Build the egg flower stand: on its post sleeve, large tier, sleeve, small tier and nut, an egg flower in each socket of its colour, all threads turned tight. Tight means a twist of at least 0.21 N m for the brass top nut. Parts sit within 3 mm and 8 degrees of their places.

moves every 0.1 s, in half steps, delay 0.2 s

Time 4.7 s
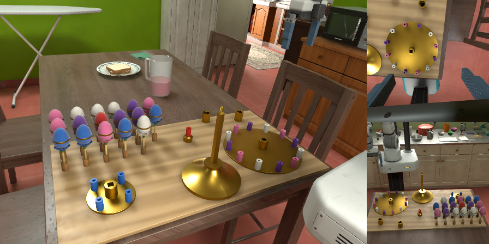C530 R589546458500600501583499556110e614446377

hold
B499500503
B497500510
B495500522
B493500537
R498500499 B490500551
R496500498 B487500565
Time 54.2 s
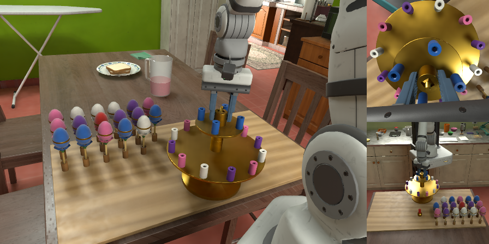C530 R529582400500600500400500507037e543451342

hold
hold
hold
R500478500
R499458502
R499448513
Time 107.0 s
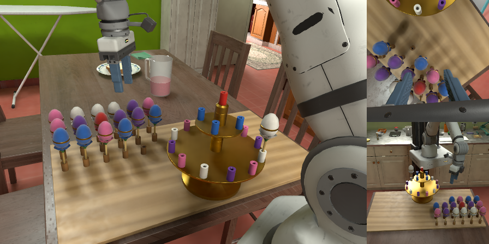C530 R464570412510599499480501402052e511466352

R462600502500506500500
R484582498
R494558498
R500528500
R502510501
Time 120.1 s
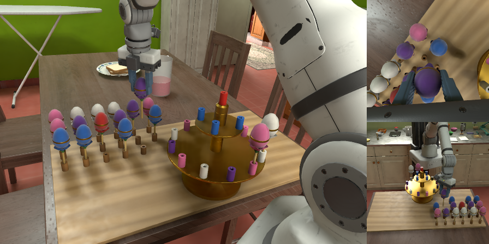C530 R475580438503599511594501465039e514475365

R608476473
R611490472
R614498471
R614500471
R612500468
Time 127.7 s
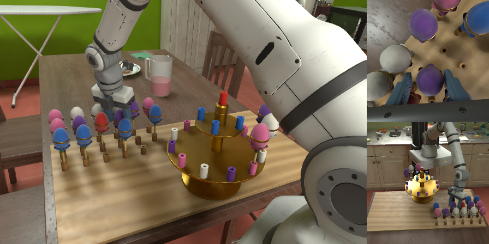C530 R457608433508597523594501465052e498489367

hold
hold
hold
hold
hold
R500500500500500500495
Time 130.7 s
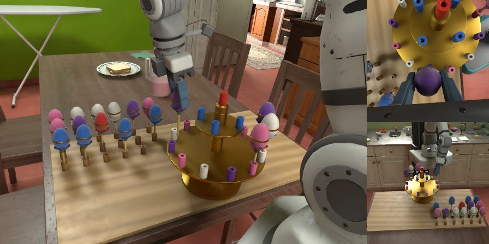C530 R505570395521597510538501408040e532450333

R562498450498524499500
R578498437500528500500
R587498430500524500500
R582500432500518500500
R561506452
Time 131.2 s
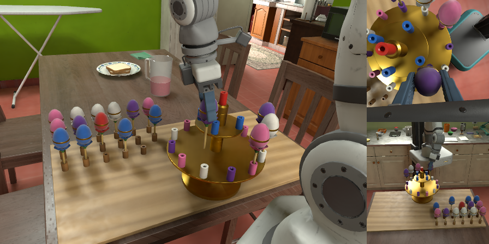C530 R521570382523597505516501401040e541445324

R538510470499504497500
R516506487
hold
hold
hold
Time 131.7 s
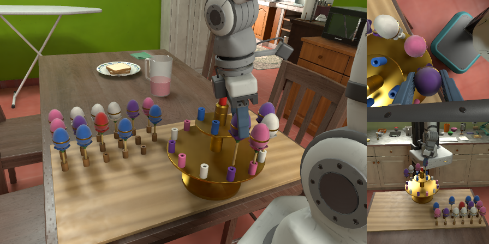C530 R535571371524597502507501400040e547443315

R499512502499500502500
R499524502
R498534499500500500500
R496536498501500498500
R496536498503500497500
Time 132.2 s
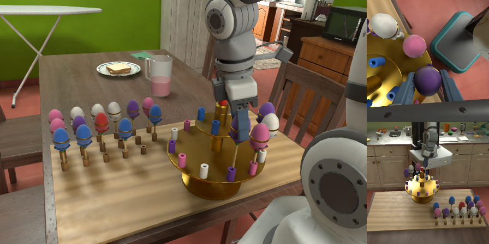C530 R535574371523597502507500400040e546444317

R498532499503500497513
R498518499
hold
hold
R500500500
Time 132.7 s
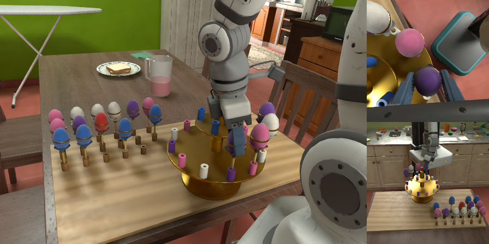C530 R534582370525597503507502400047e542446325

hold
hold
hold
R500478500
R500454500
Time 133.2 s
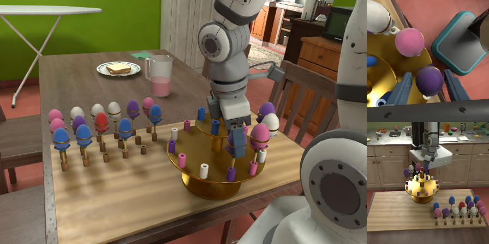C530 R534582371525597504507502400053e542446325

R499424502
R498410506499502502500
R489420521
R481446535499504502500
R475474546
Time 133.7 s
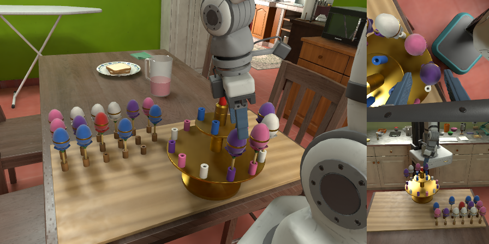C530 R534568371525597504507502400053e548443313

R472488551500504500500
R462492566499506502500
R450492585498508504500
R443492598500510504500
R441494597500510504500
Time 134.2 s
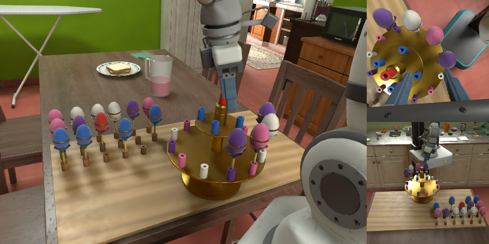C530 R527560383524597502503502400053e546444317

R440494594500510504500
R438498593500510504500
R437500595500510504500
R436500593502510505500
R436498593502510505500
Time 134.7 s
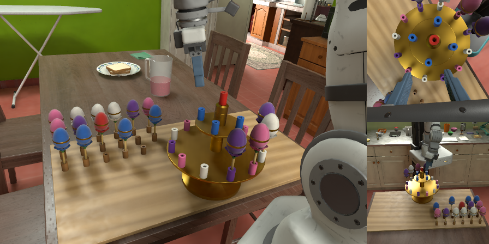C530 R512559407520598500494501400053e536450338

R436500593502508505500
R435502594500508504500
R434502592500510504500
R434506592502510505500
R435512590502510505500
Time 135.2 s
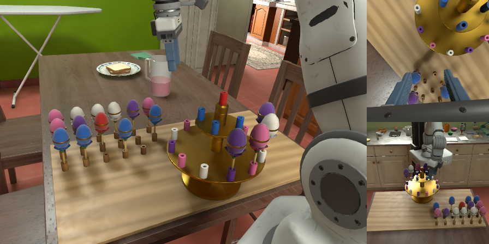C530 R496559431516599498486501401053e526463356

R439532585502510505500
R445554575502510505500
R461580553502508505500
R476596533503506503500
R489606515501504503500
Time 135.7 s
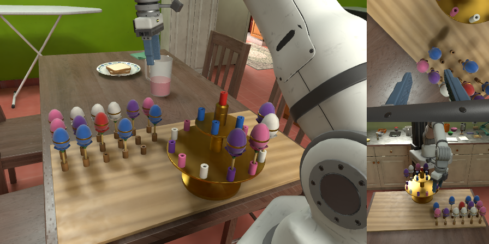C530 R480565453512599497477500403053e516484374

R496604505501504503500
R500586500
R502558501
R502530501
hold
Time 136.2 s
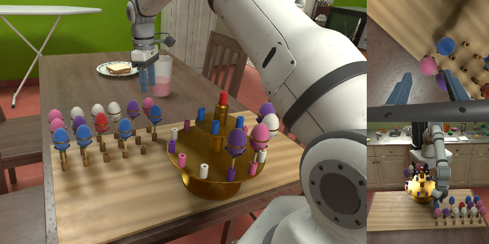C530 R477590457510599497473500404053e512497382

hold
hold
hold
R500512500
R499530502
R499550502
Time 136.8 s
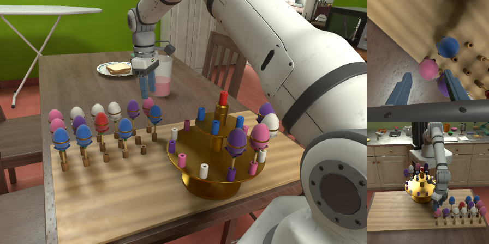C530 R477594457510599498473501404053e511499383

R501560503
R502554501
R500538500
R500520500
hold
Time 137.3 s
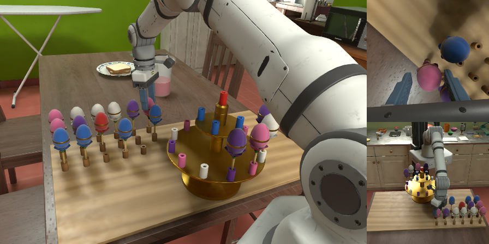C530 R477605458510599498473500404053e510505385

hold
R501498498500500500483
hold
hold
hold
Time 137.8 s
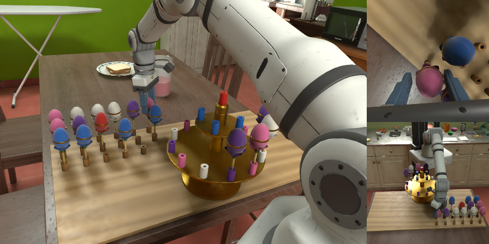C530 R477608458510599498473501404053e510507386

hold
hold
hold
R500500500500500500496
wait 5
R501488503
R501474503
R501448503
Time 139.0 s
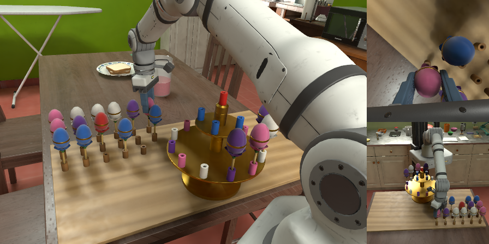C530 R477608458510599498473501404039e510507386

R503426499
R513406495
R524402488
R535420482
R542450476
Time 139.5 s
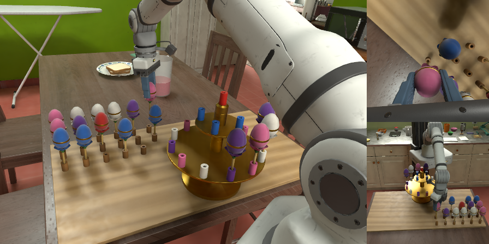C530 R478591457510599498473501404039e512499383

R551472471
R558480470
R574478461
R591474453
R601470449
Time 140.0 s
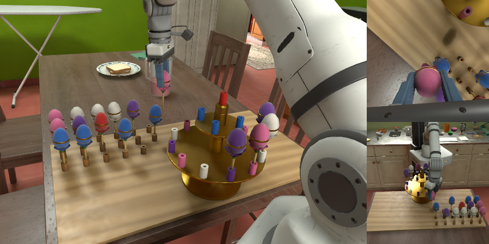C530 R491581451510600498473501404039e519483376

R602470447
R599472448
R599474448
R601472449
R601472449
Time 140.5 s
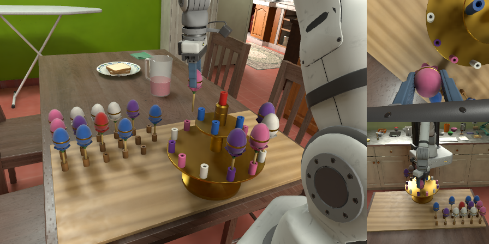C530 R516574438510600498473501404039e533467365

R601472449
R600474450
R595486453
R585502457
R557518472
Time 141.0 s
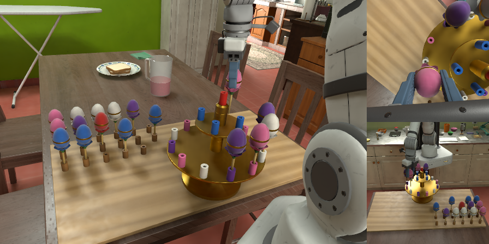C530 R542567425510600498473501404039e546456352

R528526485
R508522497
hold
R500500500
hold
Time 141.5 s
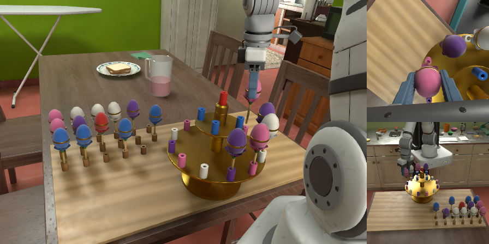C530 R552571420510599498473501404039e551454349

R500500500
R500510500497500501500
R501522498
R500532496501500503500
R500538496504500502500
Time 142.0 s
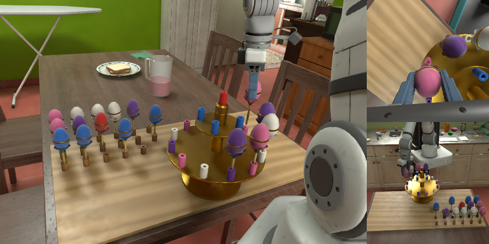C530 R552573420510599497473500404039e551454350

R502536496506500502500
R501530498504500502513
R501518498
hold
hold
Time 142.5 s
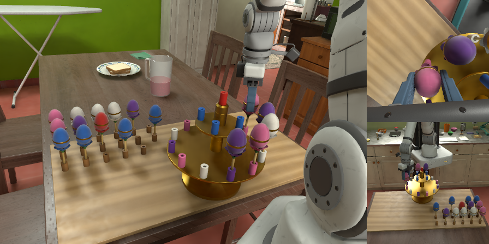C530 R552581419508600500473502404039e551456353

hold
hold
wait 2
R500476500
R498454499
R491440501
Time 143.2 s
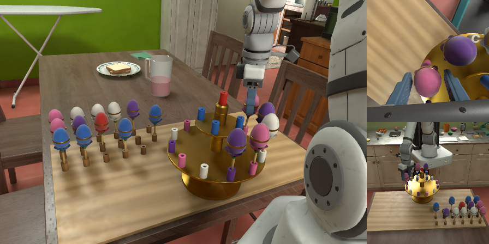C530 R552582419508600500473502404052e551456354

R481444503500498500500
R468466509498496499500
R454492511498496499500
R429512514498492499500
R405516520500490500500
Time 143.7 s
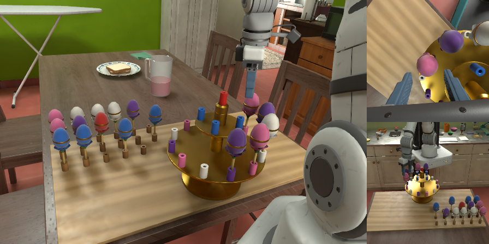C530 R548570420508600500474502403052e550453347

R391518524500486500500
R387520527500484500500
R387522527500484500500
R386520525500484500500
R386520525499484502500
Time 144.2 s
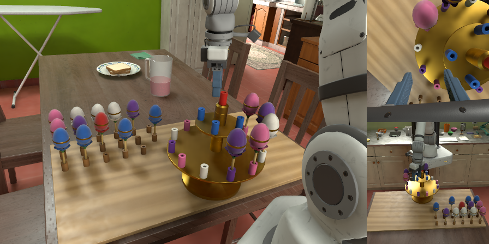C530 R525573425509600500484502401052e539458354

R386520529499484502500
R388522530500484500500
R388522530500484500500
R389522528500484500500
R391522529500484500500
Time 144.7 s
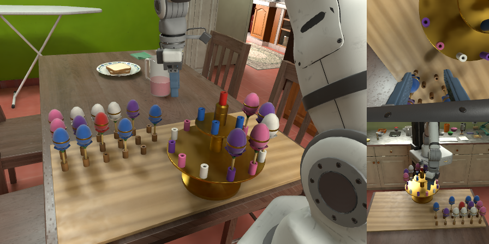C530 R496579432510600501498501400052e524467362

R405520526500486500500
R422516522500490500500
R438514520502492501500
R438514520502492501500
R425524523500492500500
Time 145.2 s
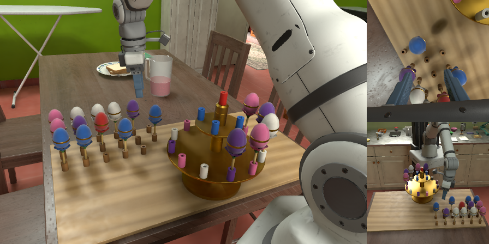C530 R471584438511599501510500401052e510481369

R414532525499494502500
R431538519
R459534511
R485520505
hold
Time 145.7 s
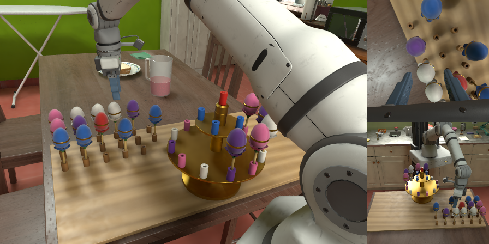C530 R452591444510599502516500401052e499497374

hold
hold
hold
R499514502501498498500
R498530504
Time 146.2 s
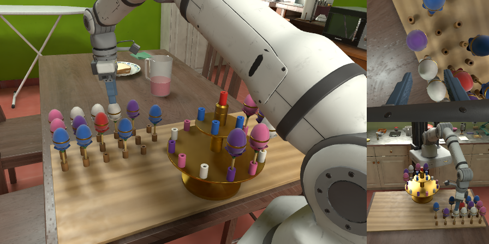C530 R450593444510600502516501401052e498500375

R498552504
R501560503
R502554501
R500540500
R500520500
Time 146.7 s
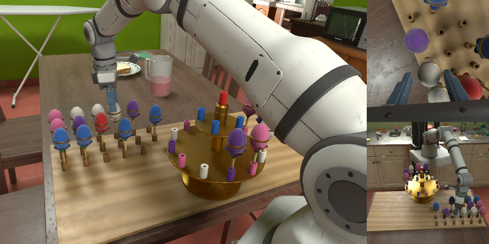C530 R450602445511599502516501401052e496506377

hold
hold
R500498500500500500483
hold
hold
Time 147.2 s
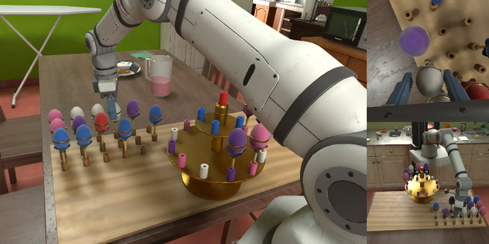C530 R450608445510599503516501401052e496509378

hold
hold
hold
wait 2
R502490501
R504476502
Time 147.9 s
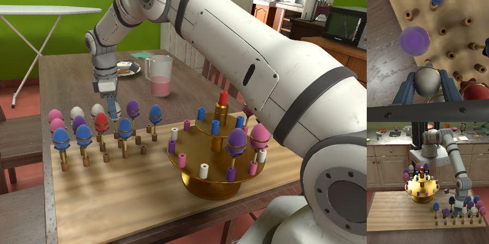C530 R450608445510599503516501401039e496509378

R504450500
R504430500
R504408500
R507396499
R525392493
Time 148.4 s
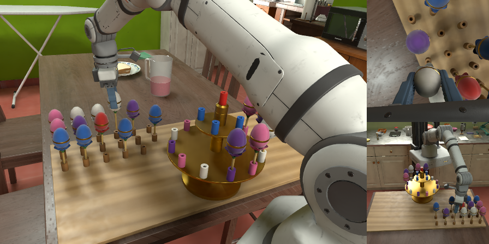C530 R451597445510599503516501401039e497504376

R548402487
R576426484
R593450480
R605474476
R608486473
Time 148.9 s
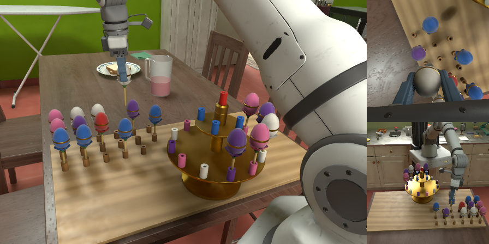C530 R462574443510599503516501401039e505486370

R610494474
R611494477
R611494477
R611494477
R611494477
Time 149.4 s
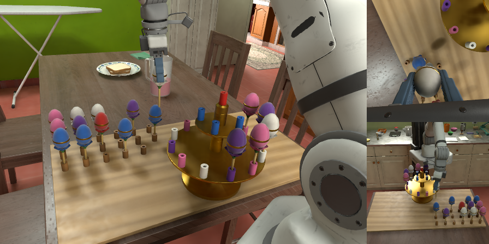C530 R490571437510599503516501401039e521470363

R611494478
R611494478
R608494479
R591494483
R573494491
